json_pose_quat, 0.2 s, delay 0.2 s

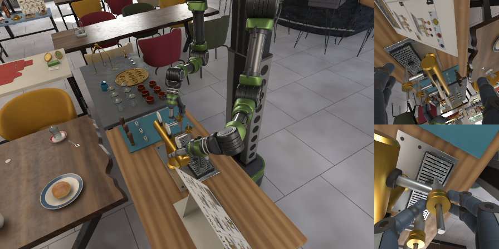R 421 21 200, -9 13 -99, -92 -39 3, 29, tips 0 -22 145, 12 24 147, -12 24 146. L 584 360 293, 7 -54 -84, 83 -44 35, 126, tips 0 75 146, 12 -74 147, -12 -74 147. Base. Camera 893 893 1003, -39 -65 -66, -82 57 -8
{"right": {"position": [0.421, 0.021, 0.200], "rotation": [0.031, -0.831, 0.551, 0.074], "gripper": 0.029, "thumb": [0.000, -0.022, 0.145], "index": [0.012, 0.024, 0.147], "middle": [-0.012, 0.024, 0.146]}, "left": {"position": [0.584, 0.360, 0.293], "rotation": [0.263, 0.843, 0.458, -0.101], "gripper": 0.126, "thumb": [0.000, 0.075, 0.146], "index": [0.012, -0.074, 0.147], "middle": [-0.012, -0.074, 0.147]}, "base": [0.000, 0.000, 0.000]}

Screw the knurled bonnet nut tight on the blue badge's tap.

{"right": {"position": [0.421, 0.020, 0.201], "rotation": [0.038, -0.761, 0.644, 0.071], "gripper": 0.013, "thumb": [0.000, -0.002, 0.136], "index": [0.012, 0.006, 0.141], "middle": [-0.012, 0.007, 0.141]}, "left": {"thumb": [0.000, 0.075, 0.145]}}
